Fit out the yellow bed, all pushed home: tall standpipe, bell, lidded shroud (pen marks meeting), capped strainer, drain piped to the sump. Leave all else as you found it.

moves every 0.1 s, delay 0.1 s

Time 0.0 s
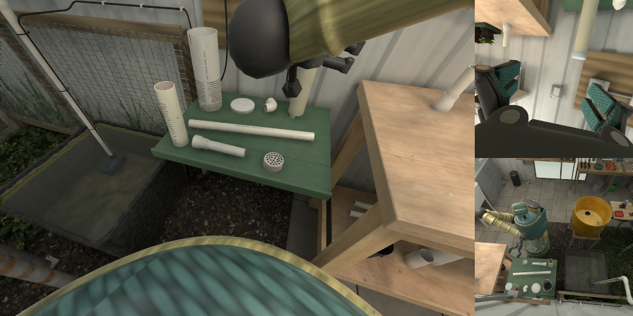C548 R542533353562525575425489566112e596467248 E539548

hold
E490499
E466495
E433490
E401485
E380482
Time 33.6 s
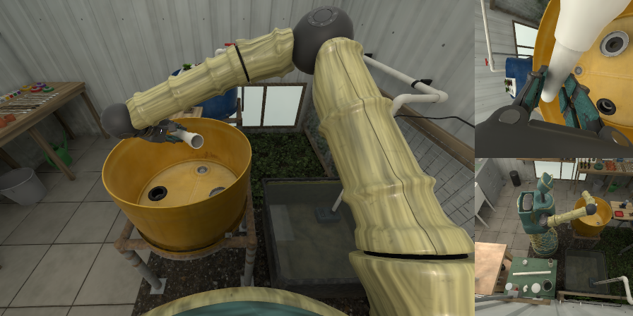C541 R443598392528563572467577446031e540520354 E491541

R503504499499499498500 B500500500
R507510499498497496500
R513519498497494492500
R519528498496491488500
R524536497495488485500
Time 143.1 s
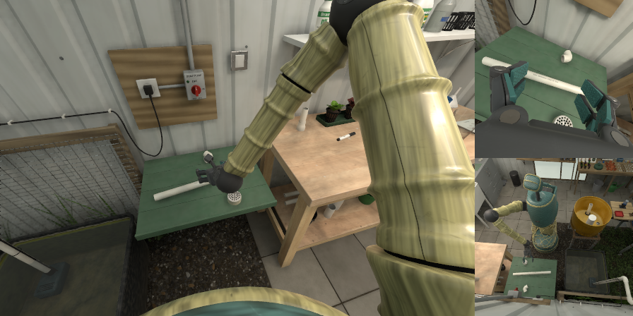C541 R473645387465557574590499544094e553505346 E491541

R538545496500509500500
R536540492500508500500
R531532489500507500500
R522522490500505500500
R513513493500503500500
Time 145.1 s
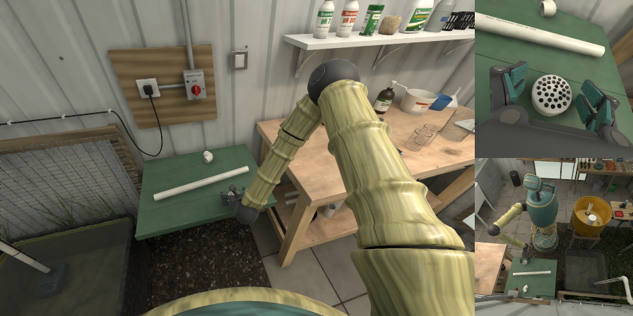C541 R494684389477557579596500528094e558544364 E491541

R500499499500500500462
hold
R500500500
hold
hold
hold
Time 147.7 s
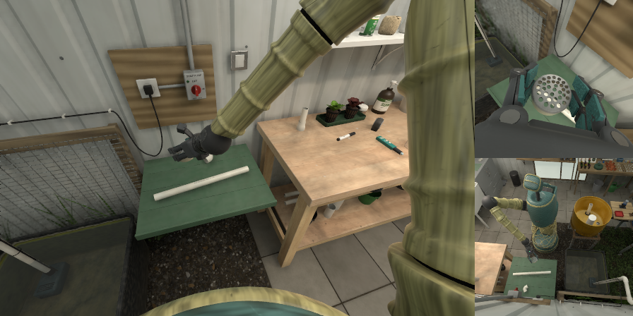C541 R448609383438557553564498577065e558484329 E491541

R494493499
hold
hold
hold
hold
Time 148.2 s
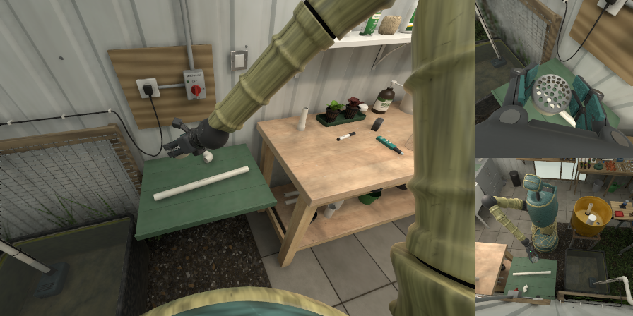C541 R445605382435556551561499579065e559483327 E491541

hold
R499500500 B500500501
B500500505
B500500512
B500500519
B500500525
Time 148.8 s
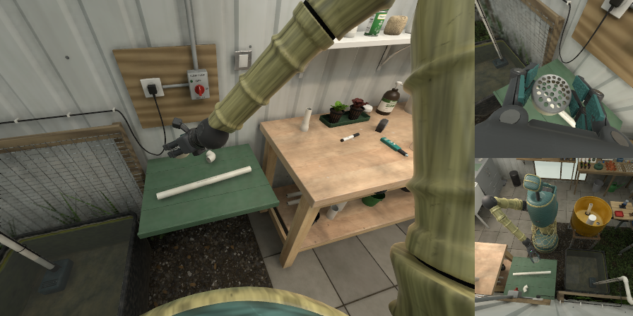C541 R444605382435556551561499579065e559483327 E491541

R498500499 B500500532
B500500538
B500500543
B500500549
B500500554
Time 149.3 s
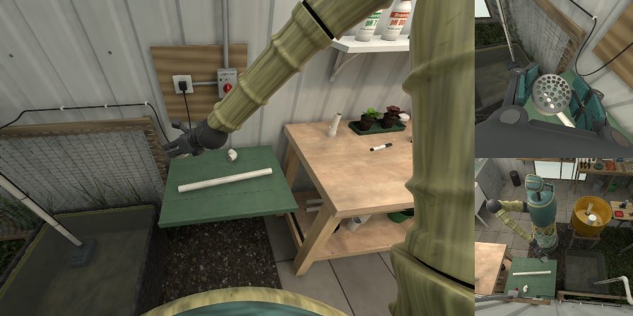C541 R444605382435556551561499579065e558483327 E491541

B500500559
B500500563
R499499499 B500500568
B500500571
B500500574
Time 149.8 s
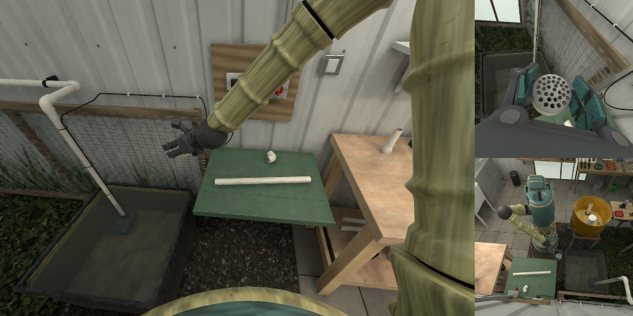C541 R444605382435556551561499579065e561483326 E491541

R499500500 B500500577
B500500580
B500500582
B500500582
B500500584
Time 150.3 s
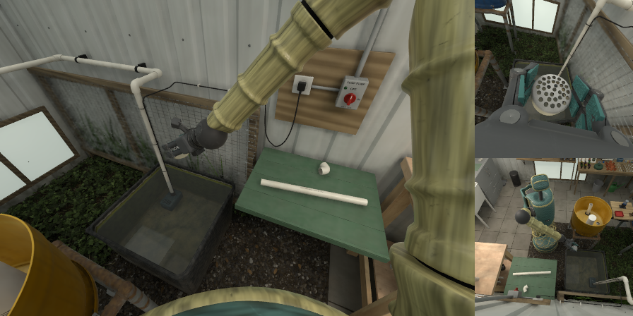C541 R444605382435557551561499579065e561483325 E491541

B500500584
B500500584
B500500583
B500500582
B500500581
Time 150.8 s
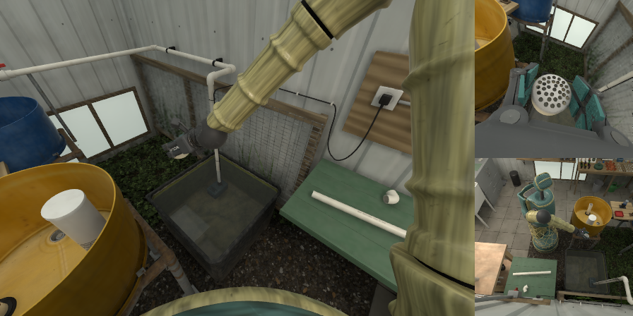C541 R444605382435557551561499579065e561483325 E491541

B500500578
B500500575
B500500572
B500500569
B500500565
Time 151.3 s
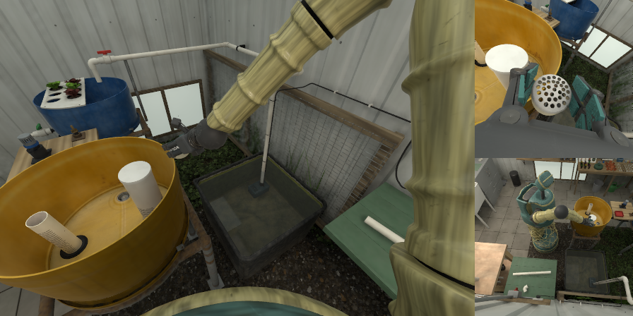C541 R444605382435557551561499579065e561483326 E491541

B500500560
B500500555
B500500551
R501500500 B500500545
B500500539
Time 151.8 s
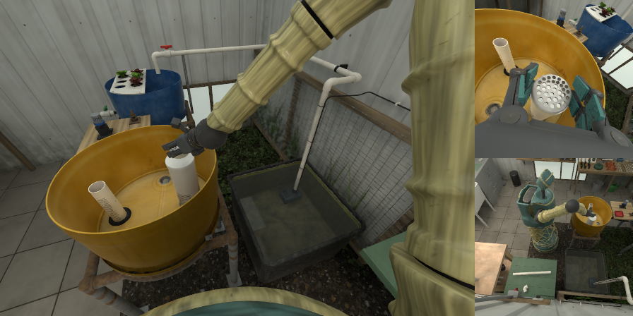C541 R444605382435557551561499579065e560483326 E491541

B500500533
R501499499 B500500527
B500500521
B500500514
R501500501 B500500508
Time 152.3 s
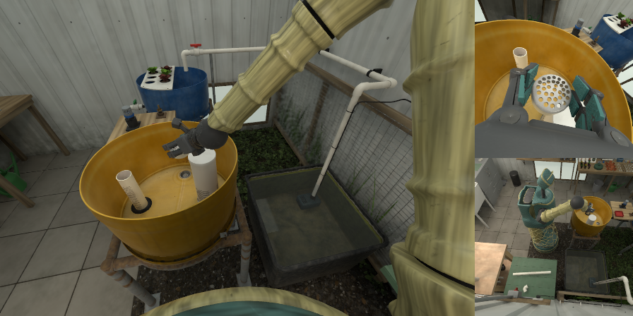C541 R444605382435557551561499579065e559483327 E491541

hold
hold
hold
hold
R495503496500498500500
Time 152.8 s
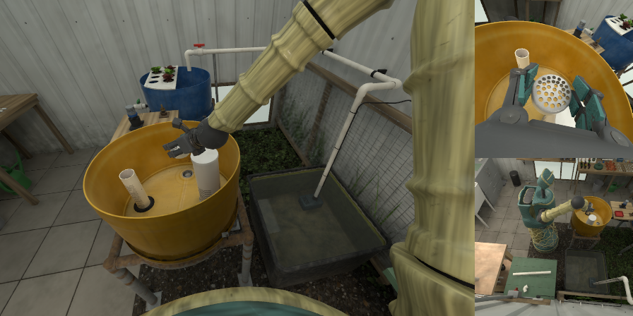C541 R444605382435556551561499579065e559483327 E491541

R488508493500496500500
R476514493500494500500
R463518493501492500500
R455521496501490500500
R452521500501490500500
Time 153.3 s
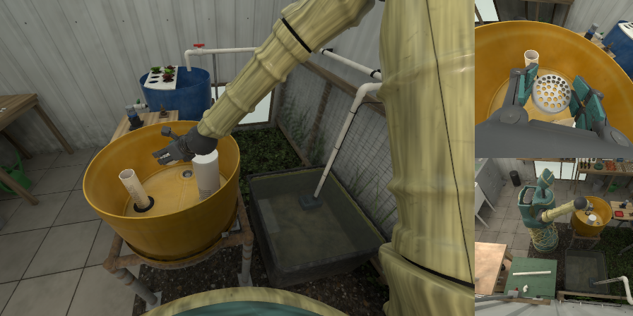C541 R432612379430556544552498585065e553489333 E491541

R453519504500491501500
R454518504500491501500
R455517505501492501500
R456516507501492501500
R456516506500492500500
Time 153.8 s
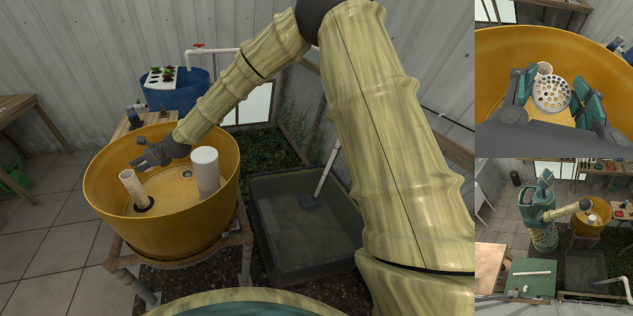C541 R406622381423556532537498593065e537505345 E491541

R456516507501493500500
R458515507501493500500
R461514506500493501500
R471510506500495501500
R482507504501497501500
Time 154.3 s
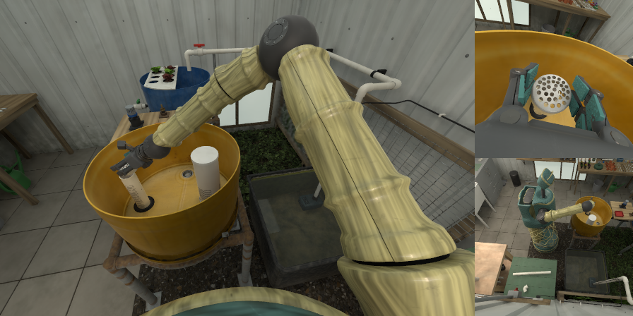C541 R384631385420556521524497597065e524523353 E491541

R492502501
R498500500
hold
R500500500
R500500500
hold
R500502501499500500500
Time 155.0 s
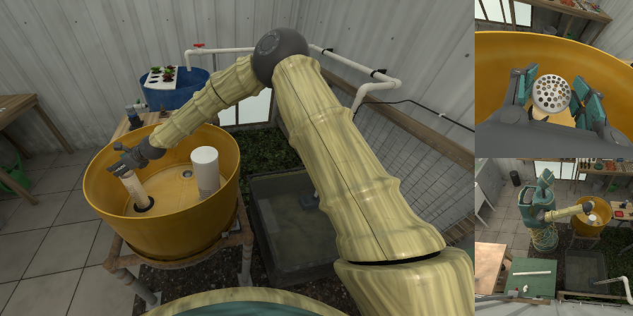C541 R380632385419555521522497597065e521528354 E491541

R499507502497500500500
R499510503495500500500
R499511503495500500500
R499509503497500500500
R499506501
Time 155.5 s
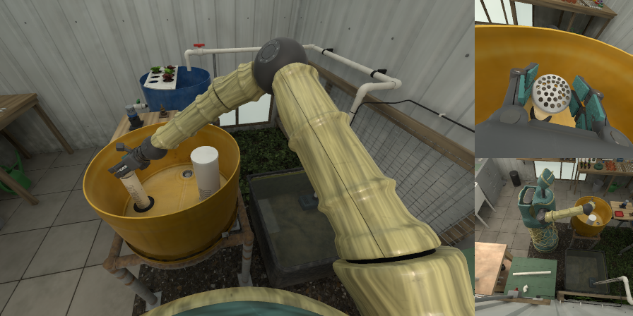C541 R380635386419556518523502597065e522533356 E491541

R499503499
R500502497
R500501497
R499500498501500500500
R499500498503500500500
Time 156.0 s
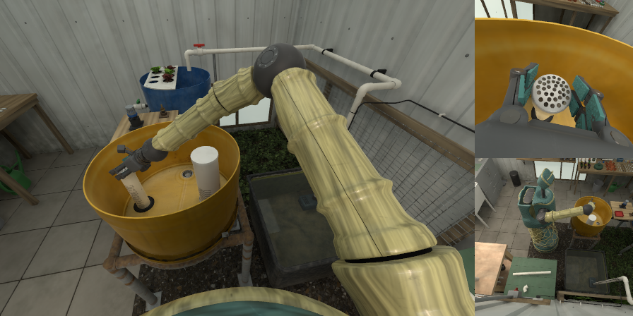C541 R380638386419556517523503597065e522535357 E491541

R500501498504500499500
R500501499504500499500
R500502500503500499500
R500503500
hold
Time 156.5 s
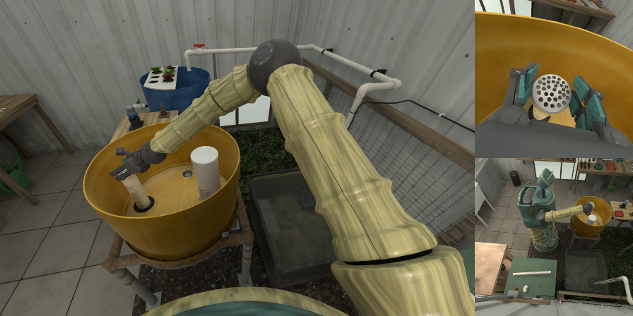C541 R380639386420556520522498597065e519532356 E491541

hold
R500499500
hold
R500503500
R500508500
R500514501
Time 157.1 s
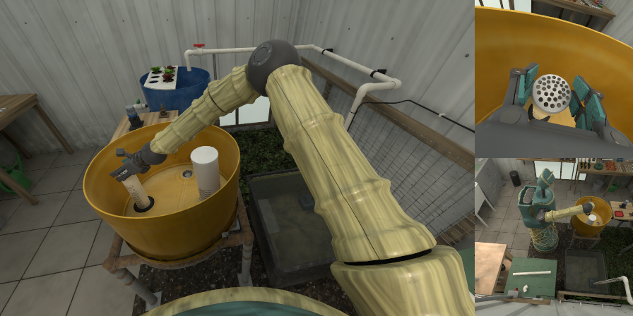C541 R380640386420556520522497597065e519533356 E491541

R500517501
R500518500
R501517500
R500520500
hold
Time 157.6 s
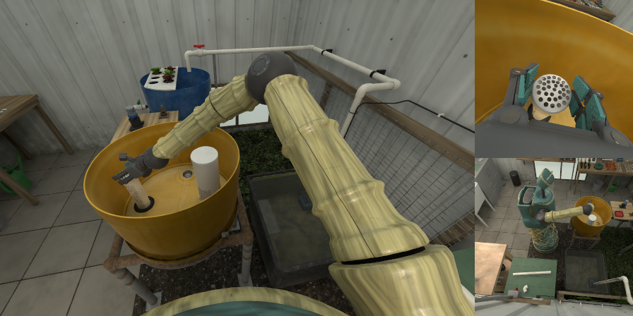C541 R379645387419555520522497597065e518539359 E491541

hold
R500519500500500498500
hold
hold
R500516500
R500513500
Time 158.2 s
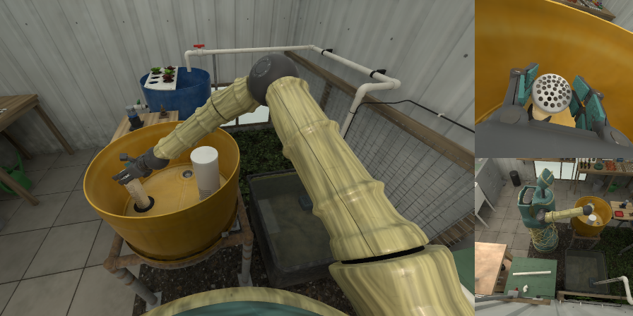C541 R379645387419555520522497597065e519540359 E491541

R500508500500500499500
R500503500
R500500500
R500498500
R500497500
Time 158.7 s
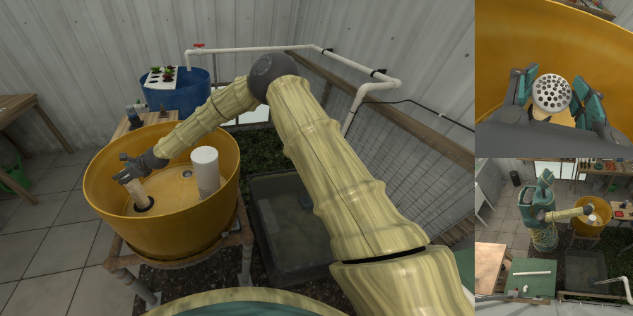C541 R380645386419555520522497598064e520539358 E491541

hold
hold
R500497500500500500529
hold
R500497500500500499500
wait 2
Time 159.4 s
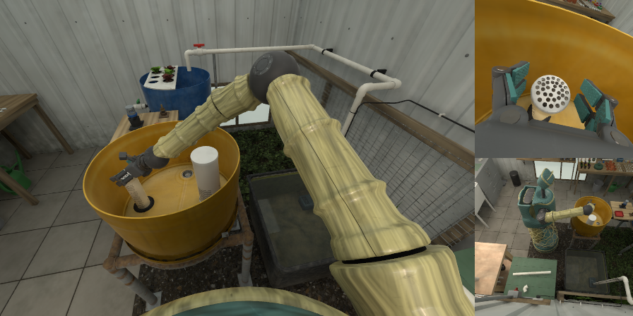C541 R379644386419555520522497598094e520538358 E491541

R501501500
R501497500
R500490499
R500480499
R502470500501499500500
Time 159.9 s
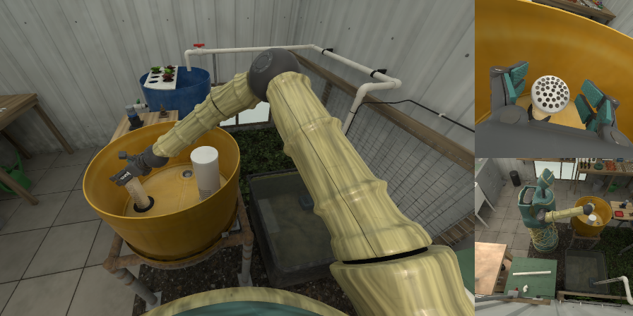C541 R380642386419555520522497598094e520536357 E491541

R509467501504497498468
R518470501509494496500
R527477500513491494500
R535481500517489493500
R538483500519487492500
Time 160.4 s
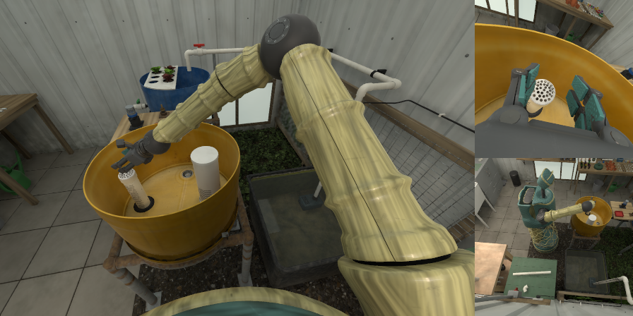C541 R387627386420557520513484598061e526521352 E491541

R538484500519487491500
R536485500519487491500
R536486501520487491500
R536486501520487491500e521475485
R536485501520487491500e522476485
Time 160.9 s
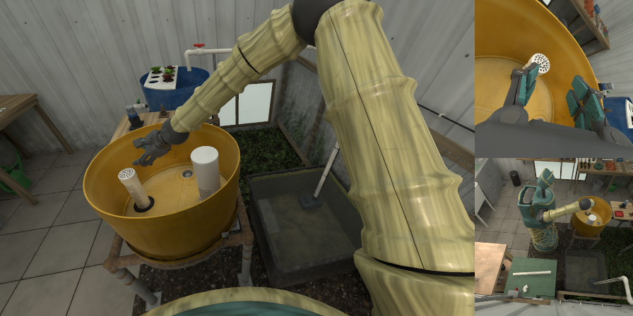C541 R408618386424561523485449585062e537503344 E491541

R536486500519486491500e518474482
R536485500519486492500e516474480
R536486500520487492500e516475479
R537485500520487491500e516476478
R537484501520487491500e516476477
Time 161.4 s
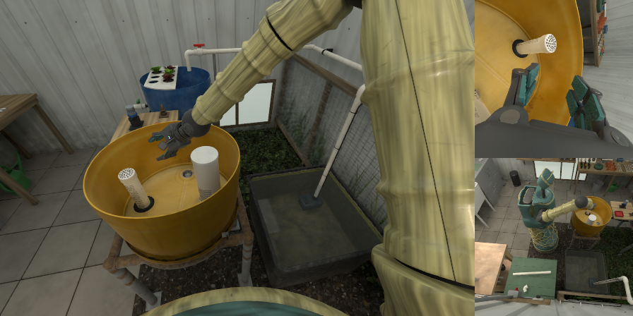C541 R428610387428563528457427553062e548490334 E491541

R537484501520487491500e516477477
R536486500518488491500
R534486500516489492500
R527489500513491494500
R518493500509494496500
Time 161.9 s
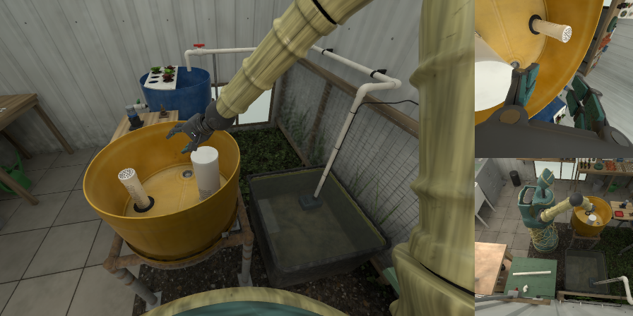C541 R446603387430563534439423516062e557478322 E491541

R509496501505497498500
hold
hold
R500500500
hold
B500500499
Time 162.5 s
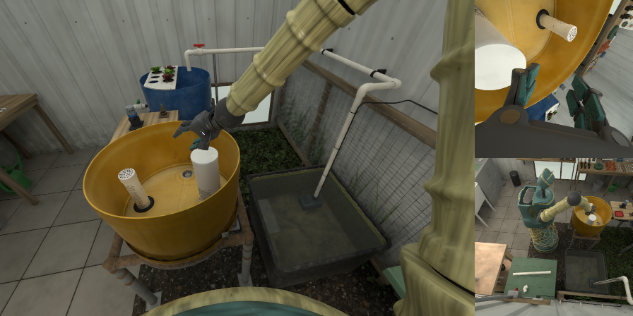C541 R453600387430562536434425502062e559475318 E491541

B500500494
B500500486
B500500477
R502500500 B500500470
B500500463
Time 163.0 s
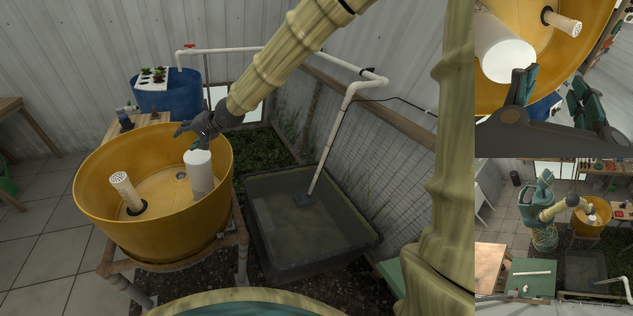C541 R453600387430562536434425502062e559475318 E491541

B500500456
B500500450
R501499499 B500500444
B500500438
R501500500 B500500433
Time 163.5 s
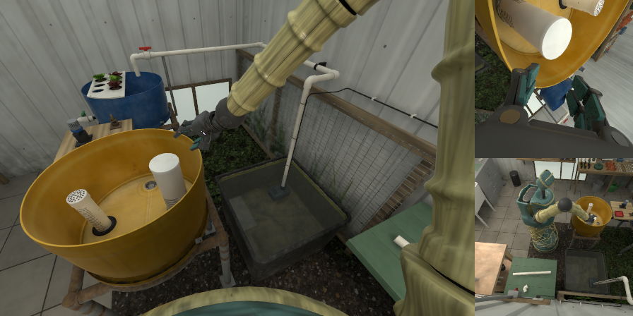C541 R454600387430562536434425502062e560475318 E491541

B500500429
R500500500500501500500 B500500426
B500500423
B500500419
B500500418
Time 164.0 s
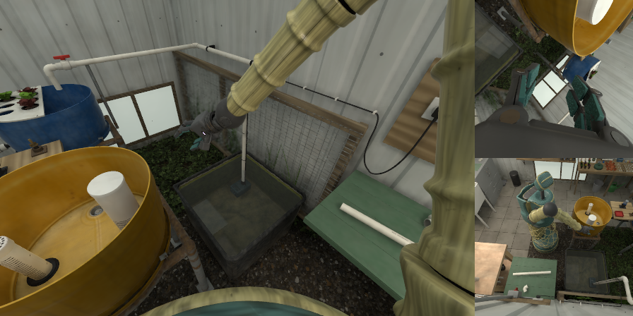C541 R454600387431562536434425503062e559475318 E491541

R501499500 B500500417
B500500417
B500500418
B500500419
B500500420
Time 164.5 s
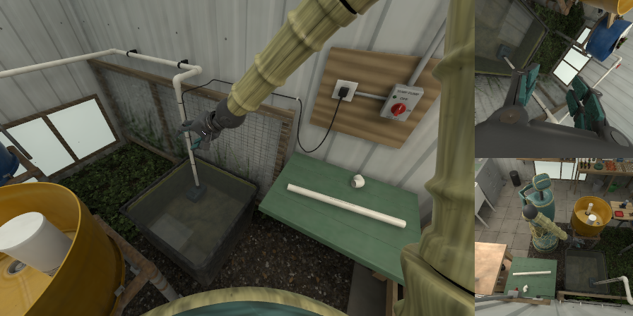C541 R454600387431562536434425503062e556475320 E491541

B500500424
B500500427
B500500431
B500500435
R499500500 B500500440
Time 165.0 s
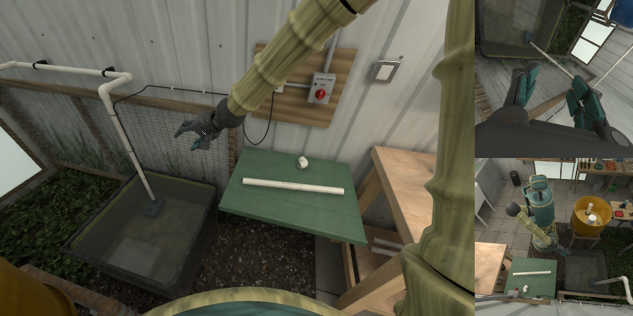C541 R454600387431562536434425503062e556475319 E491541

B500500447
R498500499 B500500453
B500500459
B500500466
R499500500 B500500473
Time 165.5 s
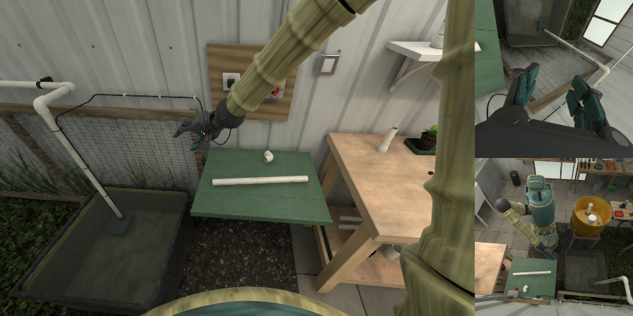C541 R454600387431562536434425503062e558475318 E491541

B500500481
B500500489
R498500500
R498500500500499500500
hold
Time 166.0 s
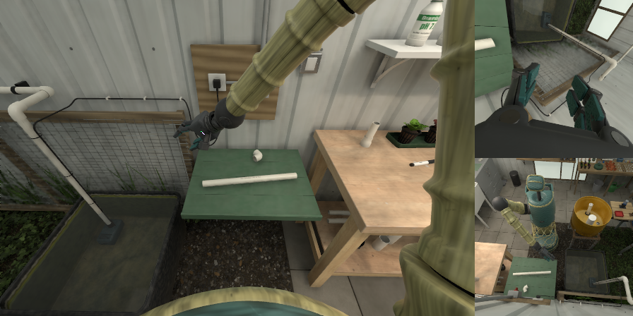C541 R453600387430562536434425503062e558475318 E491541

hold
hold
hold
hold
hold
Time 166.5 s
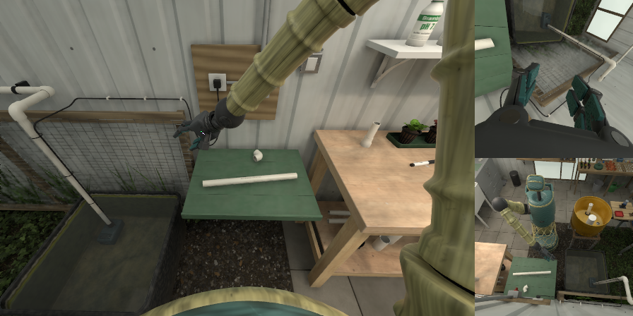C541 R453600387430562536434425502062e559475319 E491541

R503497502502499499500
R507493505505498498500
R515489510509496496500
R522488515513494493500
R527494517516490492500
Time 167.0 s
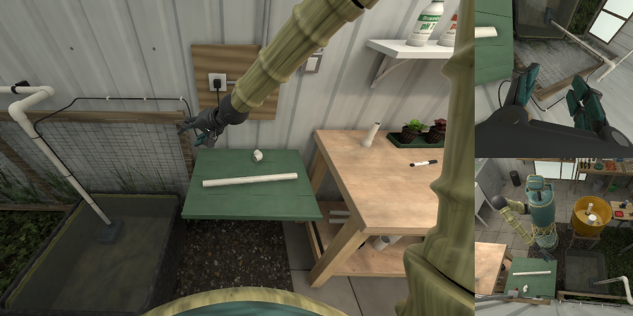C541 R458597390431562539431428492062e560474316 E491541

R530503518517487492500
R531514518516484492500
R530524516514482491500e531521523
R529531514512481492500e531527527
R528535513511480492500
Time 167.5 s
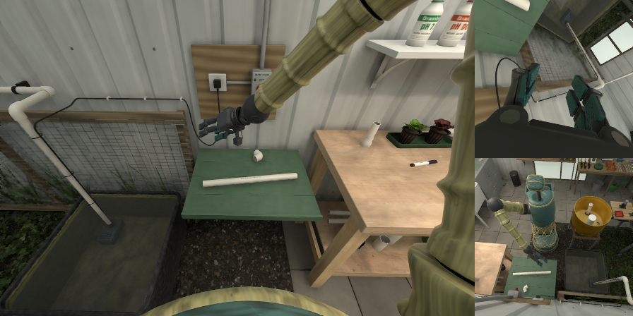C541 R473602399430561538429445456062e569477319 E491541

R525539511510479492500
R523542510509479492500
R524544509508479492500
R525544509508479492500
R525543509509479492500
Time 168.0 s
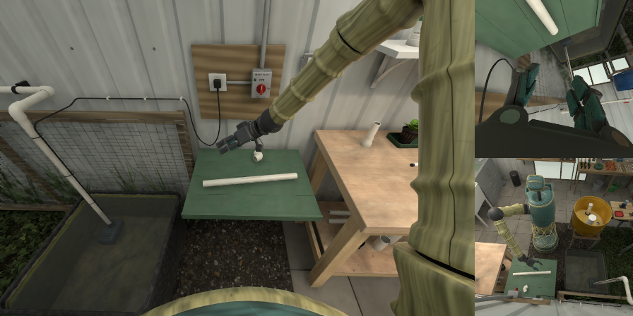C541 R489626406428566519450468420062e570490332 E491541

R524543509509479492500
R524543509508479492500
R524544510508479492500
R525545510509479492500
R525545510508479492500e493532521
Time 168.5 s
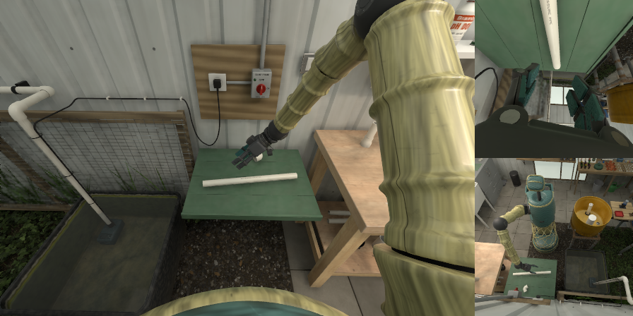C541 R502650411433575502484488402062e563505345 E491541

R523540509507482493500e494529518
R518532507506486494500e494523513
R512522504504491496500e495516508
R508513502503494497500e497510505
R503505502e498503502
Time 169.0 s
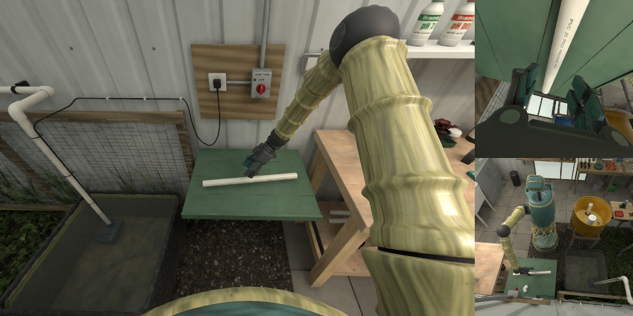C541 R512668415442581493511499401062e560519354 E491541

hold
hold
hold
R500505499
R500511500
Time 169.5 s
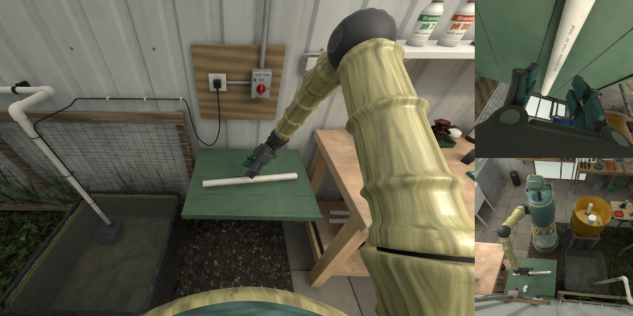C541 R513669415443582493512500401062e560520355 E491541

R500517500
R500519500
R500521500
R500520501
R500518500
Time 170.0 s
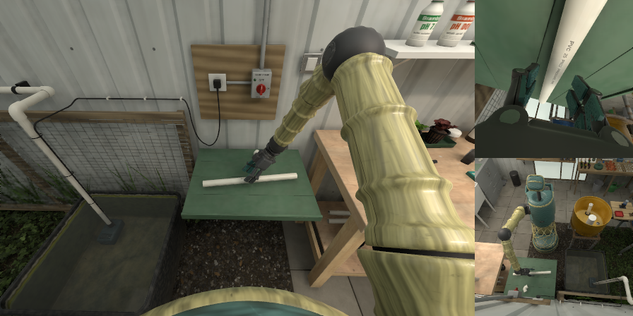C541 R513679416443582493512500401062e560528358 E491541

R500513500
R500507500
hold
hold
R499499500500500500460
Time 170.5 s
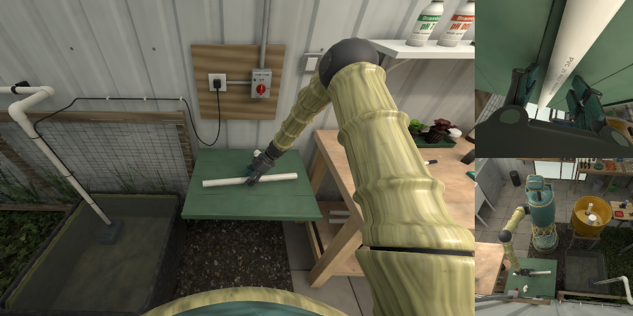C541 R513684416443582493512500401062e560533360 E491541

hold
hold
hold
hold
hold
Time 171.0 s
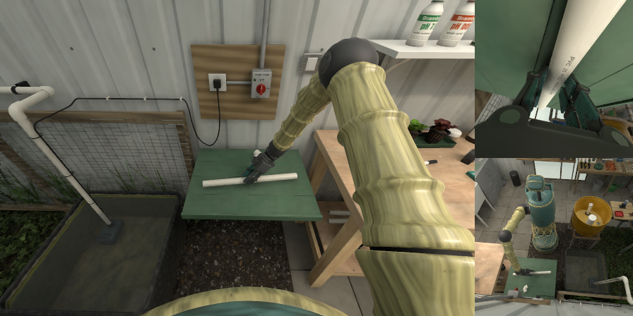C541 R513684416443582493512500401032e560533360 E491541

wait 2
R500493500
R499485499500501500500
R497479498500503500500
R494477495500506500500
R488482493500512499500
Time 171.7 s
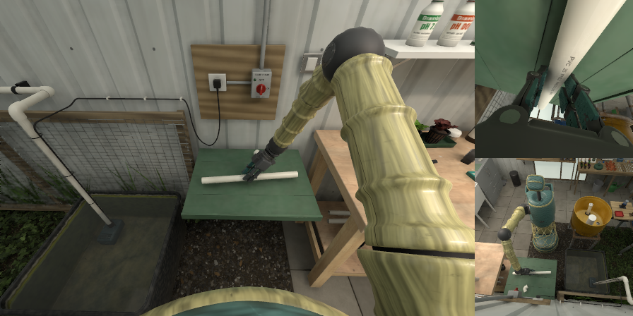C541 R512677415443582495508500400033e560528358 E491541

R483491491500518499500
R479497489500521499500
R479499489500523500500e526497496
R482500490500521500500e535505498
R485500491499518500500e546515499
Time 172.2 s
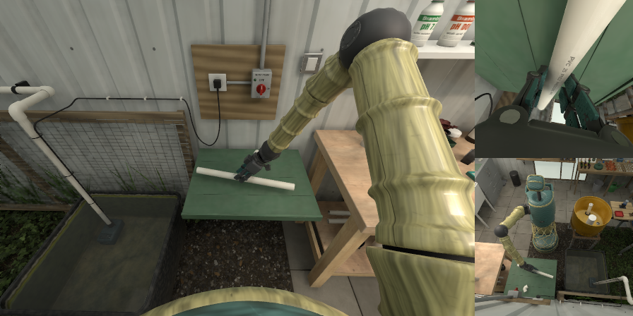C541 R502674410446583516471500404033e566520354 E491541

R486501492499516500500e560530500
R487500494500515500500e568542500
R489498496500515500500e561550500
R490499495500515500500e549549499
R487500497501518500500e535549501
